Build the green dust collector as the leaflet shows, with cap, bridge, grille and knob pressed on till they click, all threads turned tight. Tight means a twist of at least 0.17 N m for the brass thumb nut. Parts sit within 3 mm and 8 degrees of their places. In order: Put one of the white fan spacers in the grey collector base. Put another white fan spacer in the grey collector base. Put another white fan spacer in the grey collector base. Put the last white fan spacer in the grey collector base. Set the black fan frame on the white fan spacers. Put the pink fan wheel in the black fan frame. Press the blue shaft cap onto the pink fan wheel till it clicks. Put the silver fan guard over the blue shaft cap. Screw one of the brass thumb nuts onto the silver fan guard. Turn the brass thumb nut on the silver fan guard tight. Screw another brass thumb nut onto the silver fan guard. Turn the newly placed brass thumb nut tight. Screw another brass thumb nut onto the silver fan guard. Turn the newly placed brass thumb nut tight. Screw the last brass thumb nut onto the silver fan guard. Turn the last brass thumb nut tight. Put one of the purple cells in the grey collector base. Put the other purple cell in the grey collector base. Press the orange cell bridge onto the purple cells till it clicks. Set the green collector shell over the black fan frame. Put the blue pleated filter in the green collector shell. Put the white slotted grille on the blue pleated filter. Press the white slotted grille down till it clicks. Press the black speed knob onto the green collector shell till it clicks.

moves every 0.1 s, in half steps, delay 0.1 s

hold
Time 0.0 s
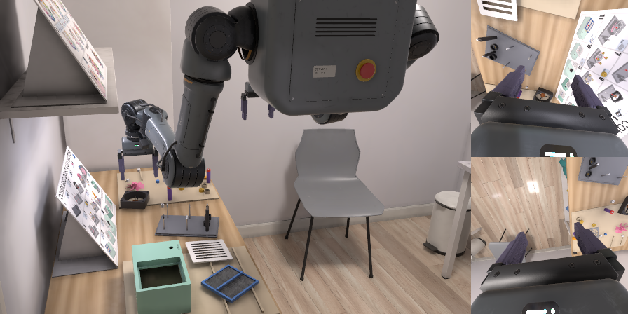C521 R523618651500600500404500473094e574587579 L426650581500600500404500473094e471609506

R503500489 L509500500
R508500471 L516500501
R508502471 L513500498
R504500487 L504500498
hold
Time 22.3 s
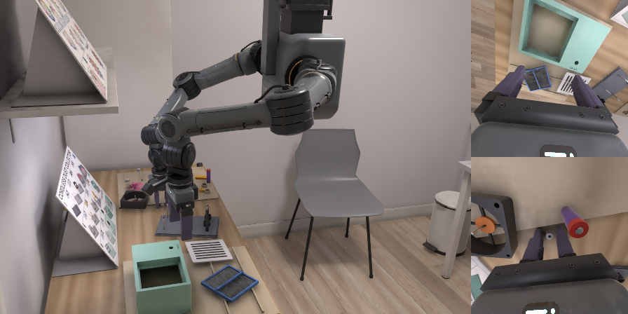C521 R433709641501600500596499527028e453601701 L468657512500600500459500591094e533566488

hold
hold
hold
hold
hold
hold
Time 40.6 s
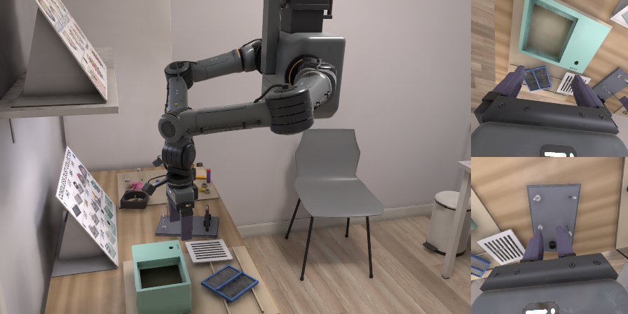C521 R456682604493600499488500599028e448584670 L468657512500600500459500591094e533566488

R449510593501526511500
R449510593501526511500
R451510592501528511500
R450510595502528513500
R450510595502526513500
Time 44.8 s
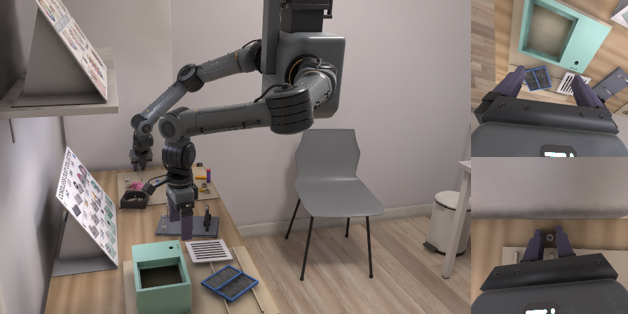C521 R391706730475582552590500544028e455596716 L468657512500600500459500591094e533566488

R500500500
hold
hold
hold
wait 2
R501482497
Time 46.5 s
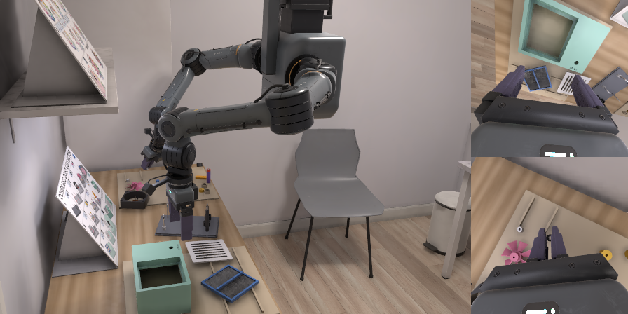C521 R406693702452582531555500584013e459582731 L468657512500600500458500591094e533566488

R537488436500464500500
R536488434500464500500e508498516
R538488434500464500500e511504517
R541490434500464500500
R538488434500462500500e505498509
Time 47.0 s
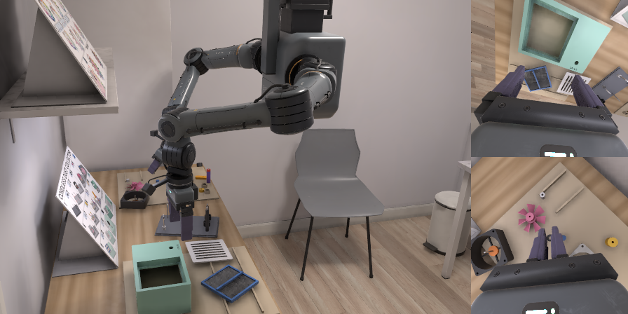C521 R416690686445582515526499596013e460581734 L468657512500600500459500591094e533566488

R537486432498462501500e507500510
R540488433498464501500e505502504
R541488434500464500500e506508504
R540488433499464498500e505508504
R540488433499464498500e500506500
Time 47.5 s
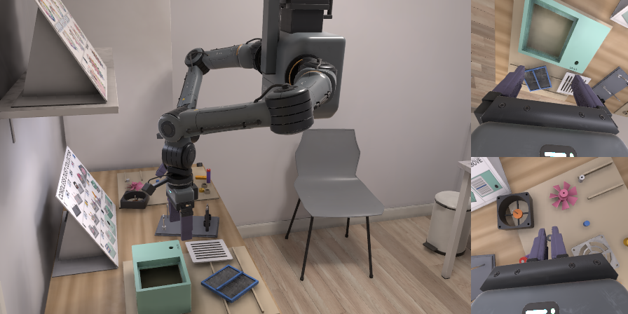C521 R427687667443582496491499600013e462582736 L468657512500600500458500591094e533566488

R540488433500464500500e501512497
R540488433498464501500
R542488433498464501500
R542486433500462500500
R542486433500464500500
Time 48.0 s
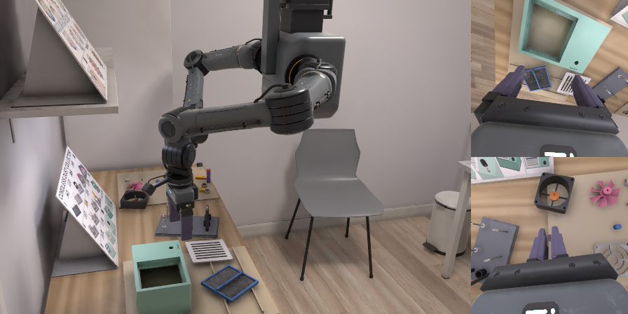C521 R438683649448582476458500591013e461584734 L468657512500600500459500591094e533566488

R542488433500464500500
R543488435500464500500
R543488435499464498500e478492462
R543488435499464498500
R542486433500464500500
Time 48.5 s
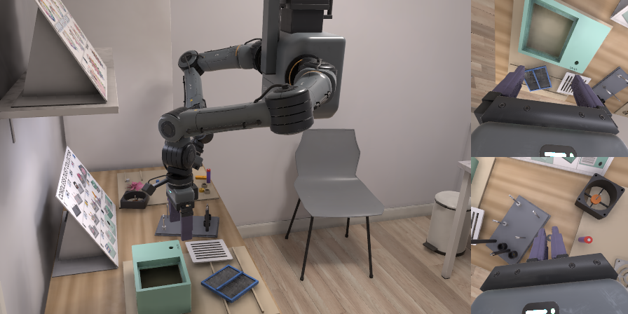C521 R450680631459582460429500571013e456583725 L468657512500600500458500591094e533566488

R543490435500464500500
R544498437500464500500
R540510442499466498500
R527528461499476498500
R515538481500488500500
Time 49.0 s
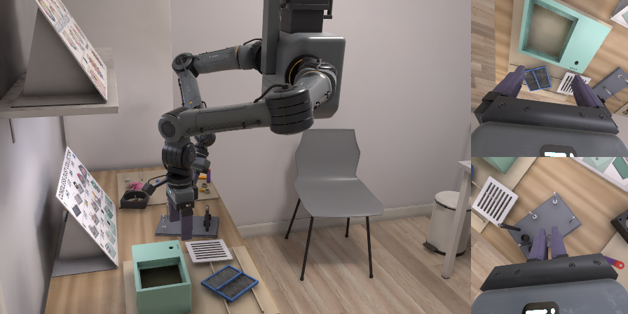C521 R461681613475582448410500543013e450585712 L468657512500600500458500591094e533566488

R506532495e508532498
R502520499e512530510
R498510501
R498504501
R500502500
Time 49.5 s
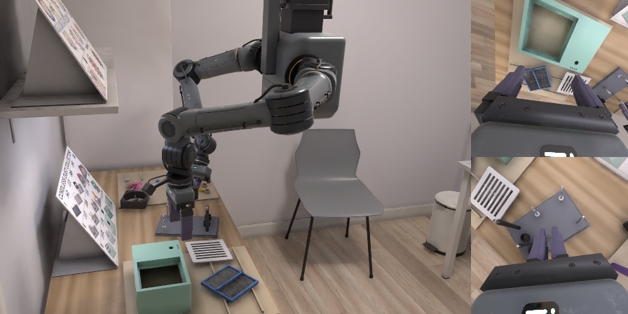C521 R462686612476582448409500542013e452591712 L468657512500600500459500591094e533566488

hold
hold
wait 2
R500504500500498500500
R499508498
R499508498
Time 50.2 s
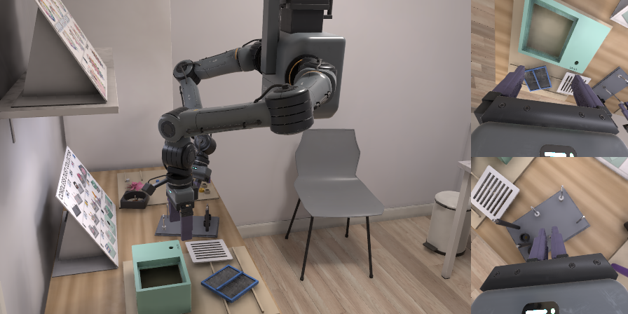C521 R462687612476582448409500541013e452591712 L468657512500600500458500591094e533566488

R500506500
R500508500
R500508500
R500506500
hold
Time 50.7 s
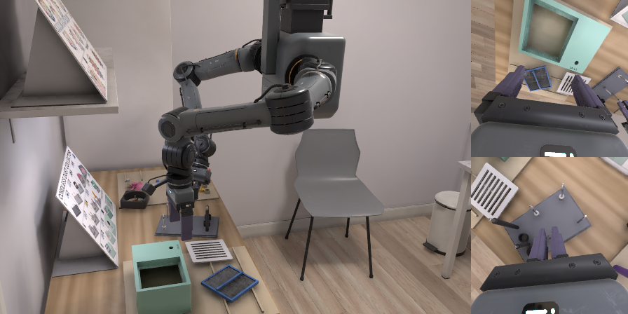C521 R462689612476582448409500541013e452592711 L468657512500600500458500591094e533566488

hold
hold
R500514500
R500530500
R502544499
R500548500
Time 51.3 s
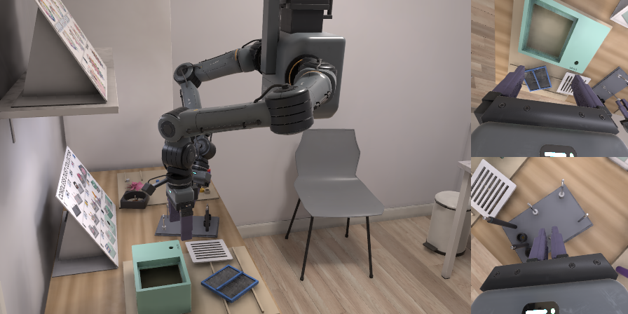C521 R462693612477582448409500541013e453594710 L468657512500600500458500591094e533566488

R500544500e513534500
R500534500e518534509
R500520500e513522509
R500510500
hold
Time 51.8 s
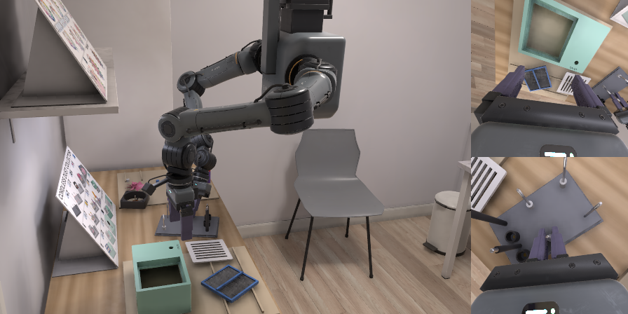C521 R462703612476582448409500541013e456602710 L468657512500600500458500591094e533566488

hold
R500500500
hold
hold
hold
R500500500500500500511
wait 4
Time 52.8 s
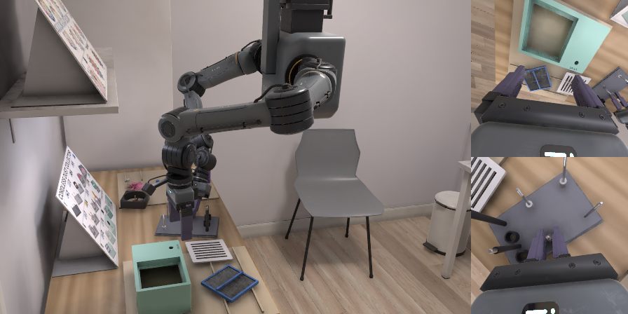C521 R462703612476582448409500541024e456603710 L468657512500600500459500591094e533566488

hold
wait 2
R500480500
R500456500
R496428502
R495410507500504500504
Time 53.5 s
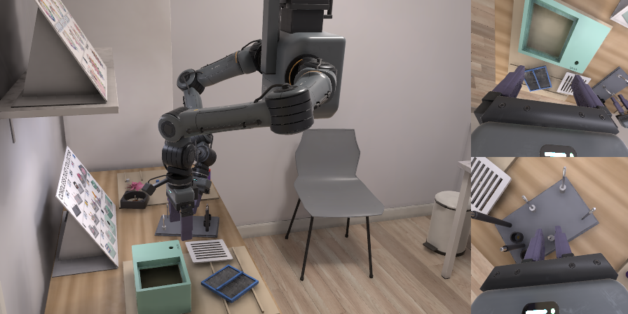C521 R462697612476582448409500541024e456600711 L468657512500600500458500591094e533566488

R475416526499512498500
R452438547499520498500
R434472565500524500500e513462556
R428500575500524500500
R425514578500522500500
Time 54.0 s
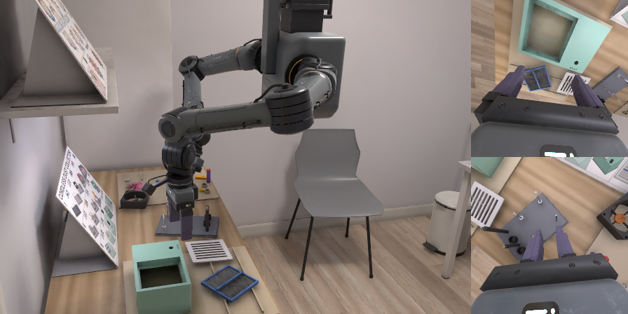C521 R451681624469582452416500554028e456588724 L468657512500600500459500591094e533566488

R424516579500522500500
R425516578500524500500
R425516577500524500500
R425516578501524502500
R424516579501524502500e514488524
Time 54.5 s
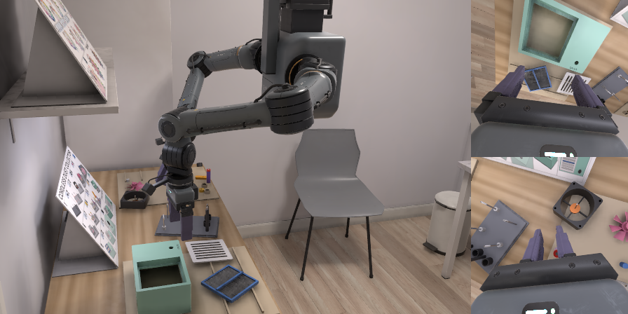C521 R430685646459582460430501572028e464585737 L468657512500600500458500591094e533566488

R425516578500524500500
R424514579500524500500
R426516580500522500500
R426516580500522500500
R425516578500524500500
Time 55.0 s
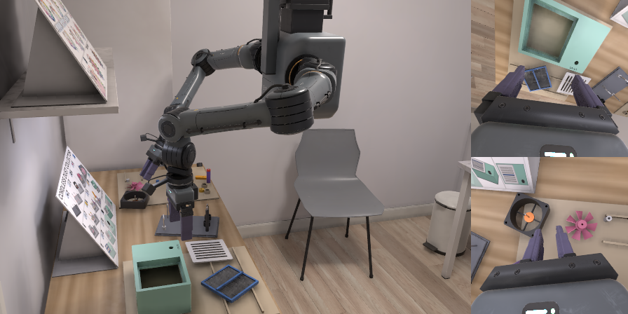C521 R409689668451582470448501585028e468584743 L468657512500600500458500591094e533566488

R425514578500524500500
R425514578500524500500e494500492
R429516577503522501500
R443514560501518502500
R462514544500514500500
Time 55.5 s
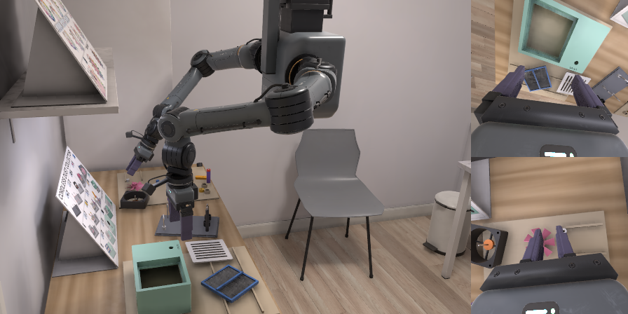C521 R388694690445582482469500595028e467585741 L468657512500600500459500591094e533566488

R479514524500508500500
R489512510
R498508501
R501504502
R500502500
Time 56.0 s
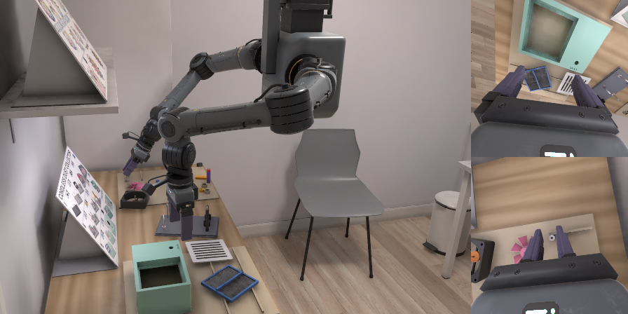C521 R385697694445582484472501596028e466587740 L468657512500600500459500591094e533566488

hold
hold
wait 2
R500512500
R500526500502502499500
R500532500
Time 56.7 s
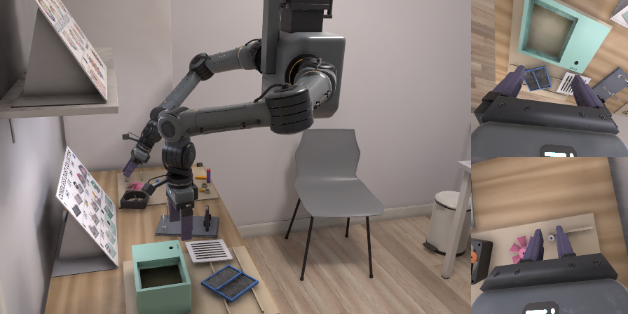C521 R385700694445582484473500596028e465589738 L468657512500600500459500591094e533566488

R500528500
R501520502
R500510500
hold
R500500500
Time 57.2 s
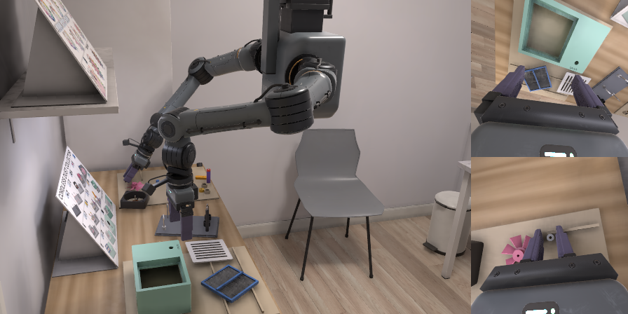C521 R385704694445582485473500596028e465592736 L468657512500600500458500591094e533566488

R500500500500500500472
hold
hold
hold
hold
hold
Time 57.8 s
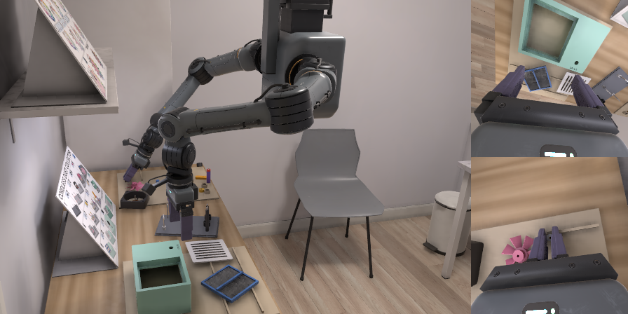C521 R385704694445582485473500596013e465592736 L468657512500600500459500591094e533566488

hold
hold
R504480498
R508460489500498500500
R525456465500492500500
R543464435500488500500
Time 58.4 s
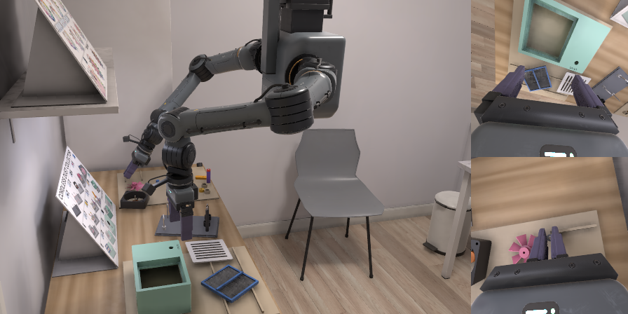C521 R386699692445582484472500596013e466589738 L468657512500600500459500591094e533566488

R557474417500484500500e497484504
R558480412500484500500e490486494
R561484413500484500500
R561484413500484500500
R561484413499484498500
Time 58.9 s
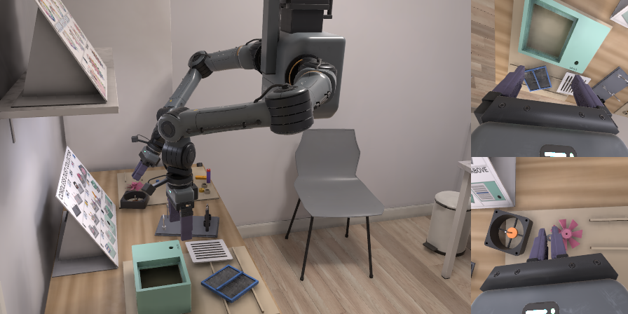C521 R404692667448582476457499590013e464585738 L468657512500600500458500591094e533566488

R560484411499484498500
R560484411500484500500
R563484412500482500500e478504466
R561484413500482500500e476502463
R559484414500484500500e478510457
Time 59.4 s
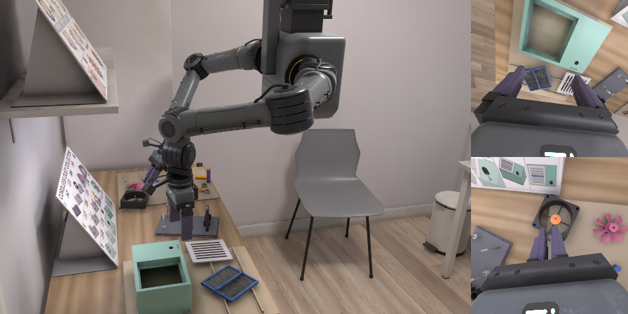C521 R421687642453582467443500582013e459587730 L468657512500600500458500591094e533566488

R561484413500484500500e478512453
R561484413500484500500e475510447
R559484414500484500500e477512442
R558486416499484498500e481512440
R544500437499488498500
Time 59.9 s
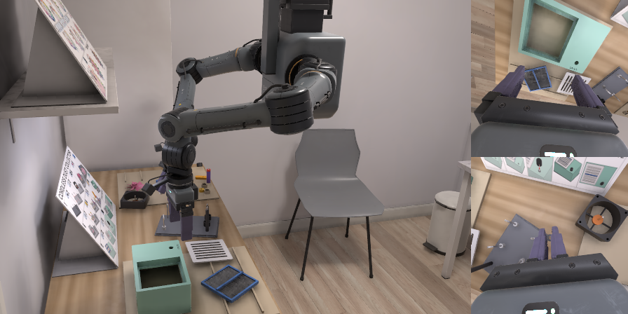C521 R436683621458582461432499573013e454590719 L468657512500600500459500591094e533566488

R529516460500492500500
R513520482
R504514495
R500508500
R500506500
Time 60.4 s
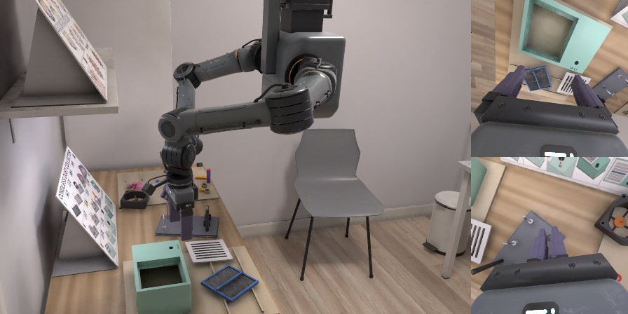C521 R441686613460582459428500570013e453593710 L468657512500600500459500591094e533565488

hold
hold
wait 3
R498504501
R498508501
R500508500
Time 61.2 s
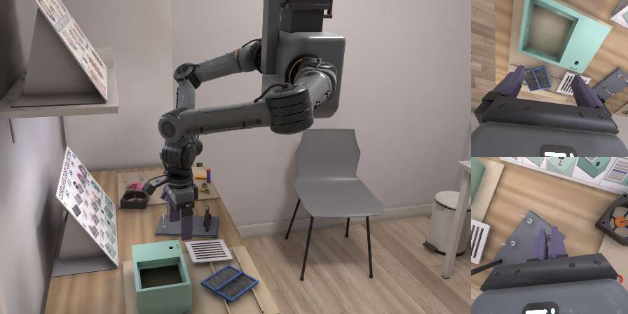C521 R441687613460582459428500570013e453594710 L468657512500600500458500591094e533565488

R500508500
R500508500
R500508500
hold
hold
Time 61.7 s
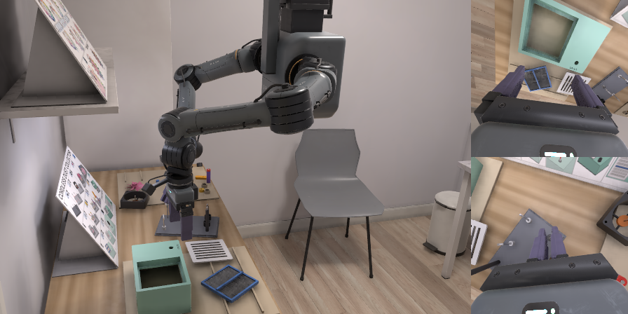C521 R441689613460582459428500570013e453595710 L468657512500600500458500591094e533565488

hold
R500514500
R500530500
R500544500
R500550500
R500544500
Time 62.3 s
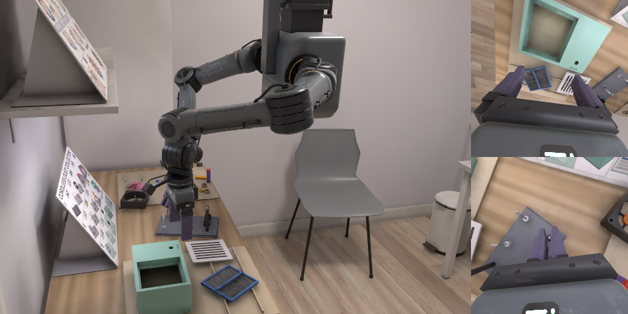C521 R441697613460582459428500570013e454599707 L468657512500600500458500591094e533565488

R501534502
R500520500
R500510500
hold
hold
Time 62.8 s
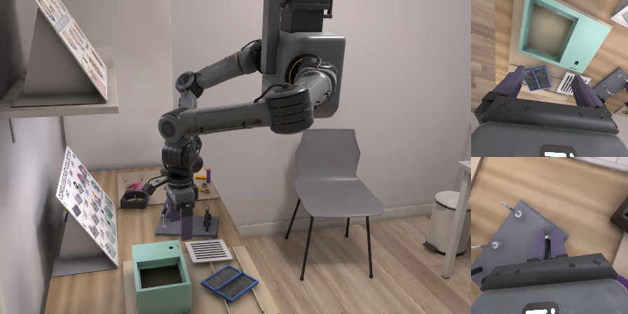C521 R441703613460582459428500570013e455602706 L468657512500600500459500591094e533565488

hold
R500500500500500500512
hold
hold
hold
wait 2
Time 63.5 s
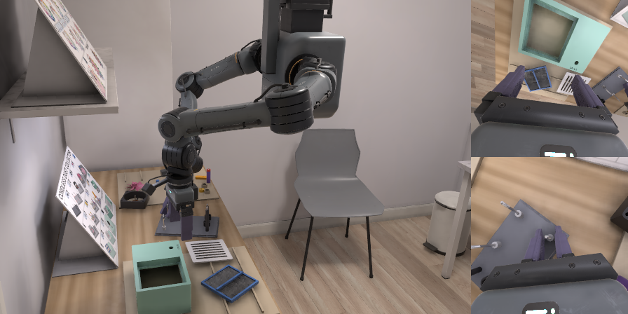C521 R441703613460582459428500570025e455602706 L468657512500600500458500591094e533565488

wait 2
R500482500
R500458500
R498434501e488464517
R497420504502502499497e487458518
R490424512505512493500e489464510
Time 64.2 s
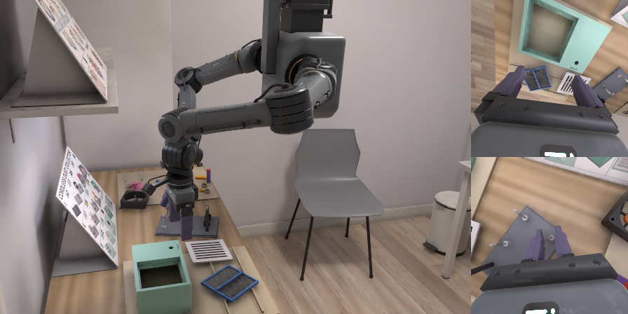C521 R441693613460582459428500570025e454598708 L468657512500600500458500591094e533566488

R482440522512524487500
R468464539514528484500
R457486551513528482500
R451504559513530482500
R453514558513530482500
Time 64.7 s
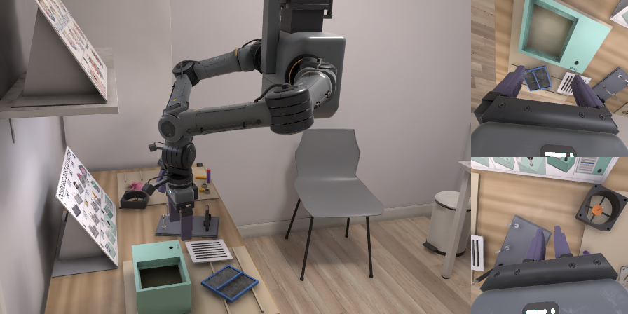C521 R433682623464590476446501584022e451590710 L468657512500600500459500591094e533566488

R454518555511528481500
R455516557511528481500
R455516557510528479500
R456516554508528480500
R456516554506528481500
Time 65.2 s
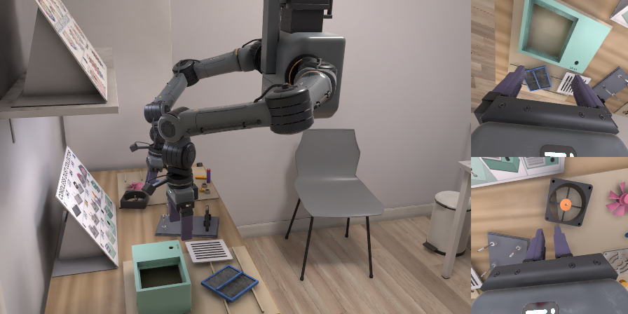C521 R420686639478597493470500595022e451589710 L468657512500600500458500591094e533566488

R457516553505528479500
R457516553503528480500
R458514550502528481500
R465516542503522483500
R474516529500516487500
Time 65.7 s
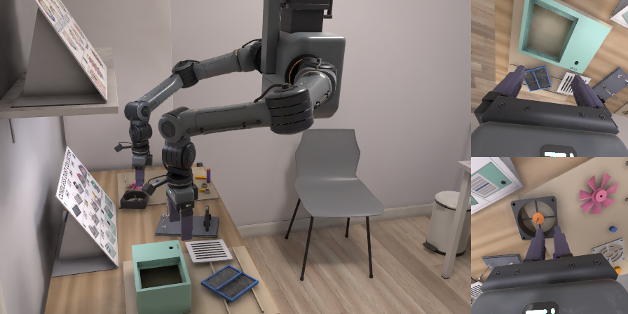C521 R409690653495600500497500600022e451590708 L468657512500600500458500591094e533566488

R488514515499510494500
R493512508
hold
R500504500
R500502500
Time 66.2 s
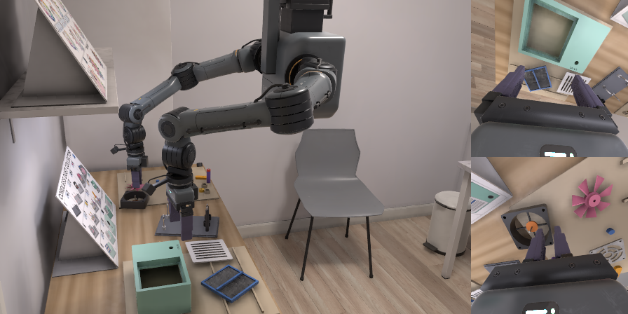C521 R406694656500600500502500600022e451592705 L468657512500600500459500591094e533566488

R500502500502500499500
R500500500
hold
hold
hold
hold
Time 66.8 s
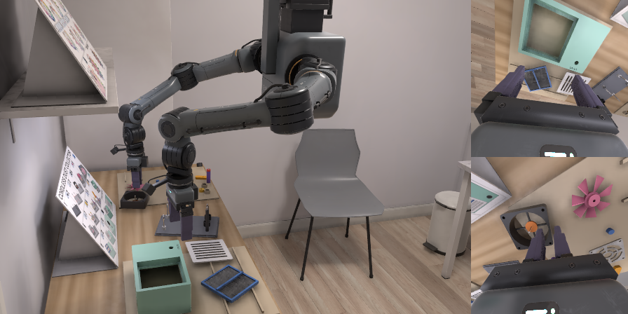C521 R406694656500600500502500600022e450592704 L468657512500600500459500591094e533566488

R499516498
R501534497
R504544498
R501544502498500501500
R498532501
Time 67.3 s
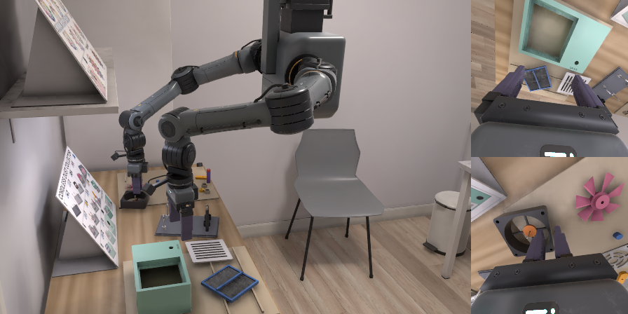C521 R406701656500600500502500600022e451595701 L468657512500600500458500591094e533566488

R500516500
hold
hold
hold
R500500500500500500479
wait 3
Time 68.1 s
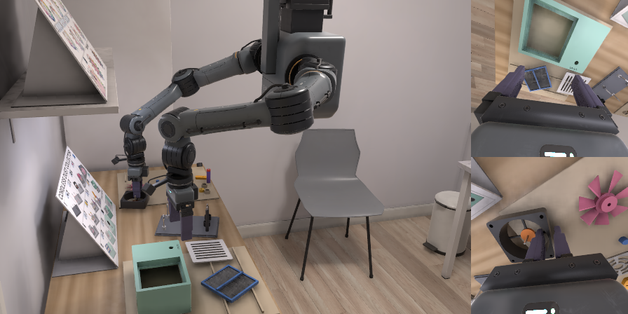C521 R406704656500600500502500600022e452597700 L468657512500600500459500591094e533566488

hold
hold
hold
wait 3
R500480500
R503460496e493472517
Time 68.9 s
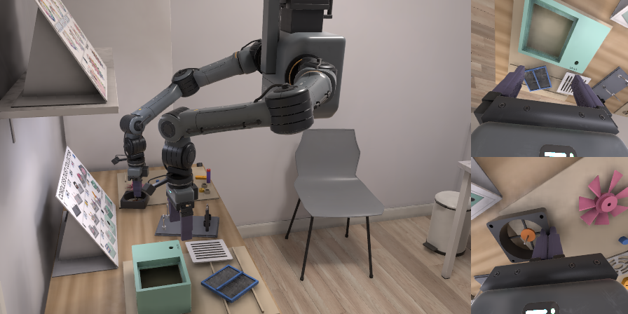C521 R406704656500600500502500600006e452597700 L468657512500600500458500591094e533566488

R518440482
R541434466
R558448450
R568464440
R575472435499498498500
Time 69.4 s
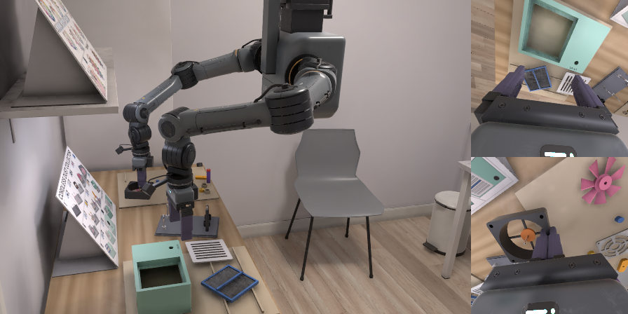C521 R414690649499600500502500600006e450591705 L468657512500600500459500591094e533566488

R576472432e491488473
R574472433e485474463
R573472436e485470458
R575474435e486468446
R575476435e490474440
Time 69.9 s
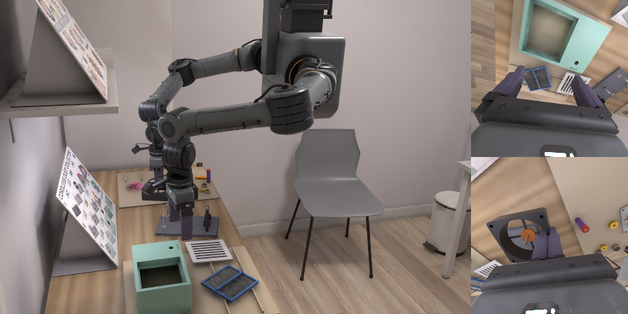C521 R437682629500600500502500600006e447584694 L468657512500600500458500591094e533566488

R573488436e495488437
R568504443500498500500e498488438
R543522465e501500454
R515532486e504514478
R503528496e504516494
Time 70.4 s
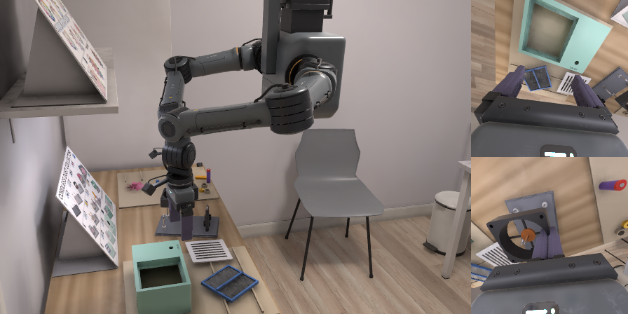C521 R453683615500600500501500600006e447583681 L468657512500600500458500591094e533566488

R500516500e502508499
R500508500
hold
hold
hold
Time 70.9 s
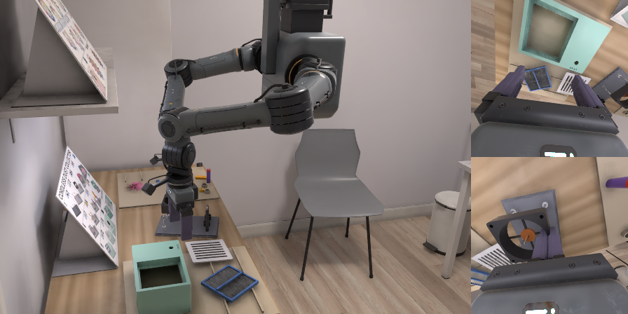C521 R453686615500600500501500600006e447585681 L468657512500600500459500591094e533566488

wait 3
R500504500499502498500
R500508500
R500510500
R499508498
R500508500
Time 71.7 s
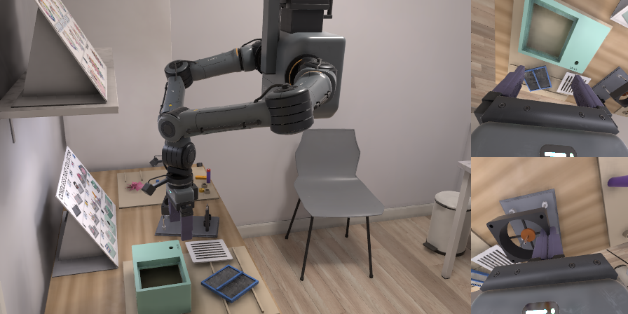C521 R453688615501600500502500600006e447586681 L468657512500600500458500591094e533566488

R500506500
R500504500
hold
R500500500
hold
R500502500
R500518500
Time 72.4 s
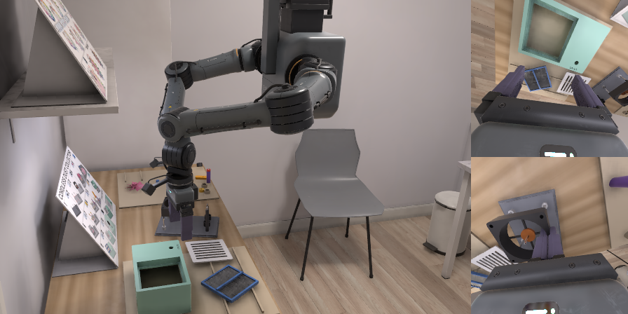C521 R453689615500600500502500600006e447587681 L468657512500600500459500591094e533566488

R500536500
R500544500
R500542500
R500530500
R500514500
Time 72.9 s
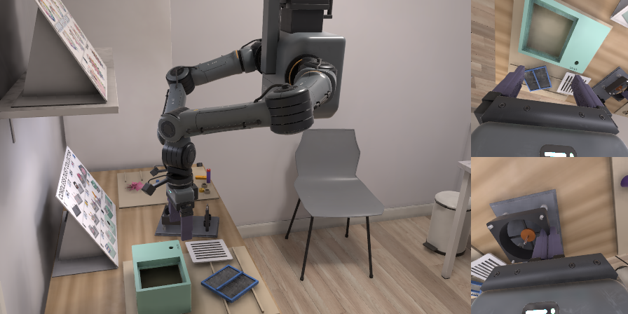C521 R453699615501600500502500600006e449592679 L468657512500600500458500591094e533566488

hold
hold
R500502500500500500511
hold
hold
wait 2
